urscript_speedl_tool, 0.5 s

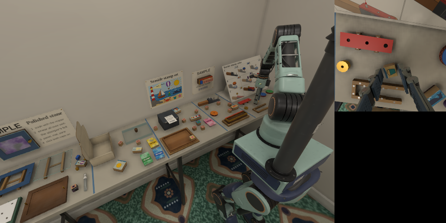R 627 679 1016, 0 100 0, 65 0 76, 38. Base. Camera 1519, -6 58 81, 99 11 0

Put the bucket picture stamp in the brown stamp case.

speedl(in_tool([0.000, 0.000, 0.000, 0.00, 0.00, 0.00]), a=5)
rq_move(214)
set_base([0.000, 0.000, 0.000])
